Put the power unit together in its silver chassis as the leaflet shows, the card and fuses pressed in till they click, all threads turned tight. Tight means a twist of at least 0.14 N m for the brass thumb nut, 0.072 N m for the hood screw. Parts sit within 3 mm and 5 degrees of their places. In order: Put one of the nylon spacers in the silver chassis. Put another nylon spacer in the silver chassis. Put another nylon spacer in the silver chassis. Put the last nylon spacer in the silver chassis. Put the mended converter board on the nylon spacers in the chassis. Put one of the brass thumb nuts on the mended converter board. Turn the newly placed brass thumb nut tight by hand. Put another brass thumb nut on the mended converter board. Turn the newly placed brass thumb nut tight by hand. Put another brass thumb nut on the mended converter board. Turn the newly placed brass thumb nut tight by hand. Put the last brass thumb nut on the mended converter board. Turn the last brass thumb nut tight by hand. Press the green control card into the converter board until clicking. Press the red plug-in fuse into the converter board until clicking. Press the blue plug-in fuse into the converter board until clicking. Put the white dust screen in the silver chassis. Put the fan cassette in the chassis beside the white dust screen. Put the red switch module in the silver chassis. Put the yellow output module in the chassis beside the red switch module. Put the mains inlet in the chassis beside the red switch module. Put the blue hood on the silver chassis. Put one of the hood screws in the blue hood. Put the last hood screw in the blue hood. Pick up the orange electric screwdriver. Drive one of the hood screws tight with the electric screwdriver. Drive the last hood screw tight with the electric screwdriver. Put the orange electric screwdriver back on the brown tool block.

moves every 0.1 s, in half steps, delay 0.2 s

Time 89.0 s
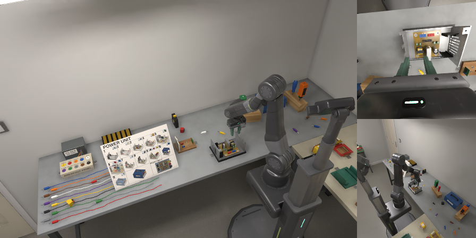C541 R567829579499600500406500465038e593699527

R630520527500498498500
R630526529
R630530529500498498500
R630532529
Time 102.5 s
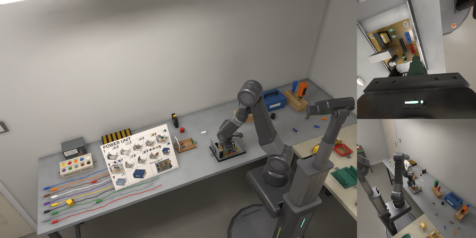C541 R548852559500600500515500401000e568708530

R502500500500436500500
R502500500500436500500
R502498500500438500500
R502500500500452500500
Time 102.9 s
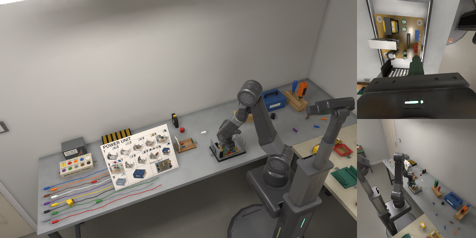C541 R547852559500600500554500416000e568708530

R502502498500476500500
R502504498500498500500
R502506500500514500500
R502506500500542500500
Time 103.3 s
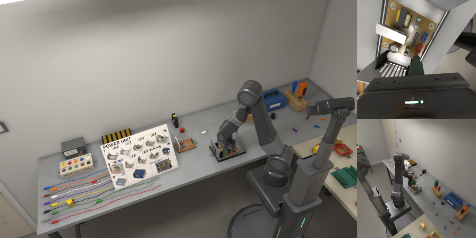C541 R548852559501600500575500434000e568708530

R502506500500580500500
R500506500500606500500
R500506500500614500500
R502506500500614500500
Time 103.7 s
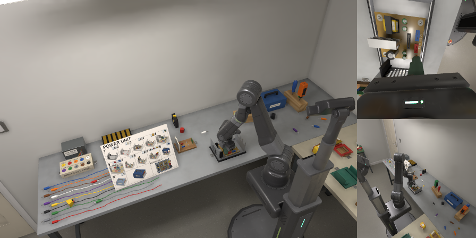C541 R548852559500600500543500410000e567708530

R502506500500616500500
R502506500500616500500
R502506500500616500500
R502506500500616500500
